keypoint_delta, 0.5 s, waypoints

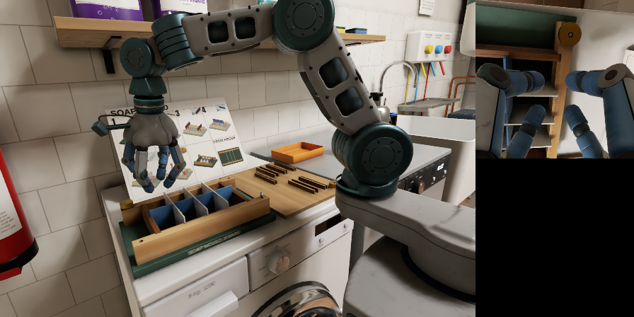R -206 208 534, -13 99 9, 14 -8 99, 40, tips 0 -29 158, 29 0 158, 0 29 158, -29 0 158. Base. Camera 327, -2 30 95, 100 7 0

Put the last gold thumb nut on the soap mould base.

R702505538485498531444479517t500500500i500500500m500500500r500500500 B500500500
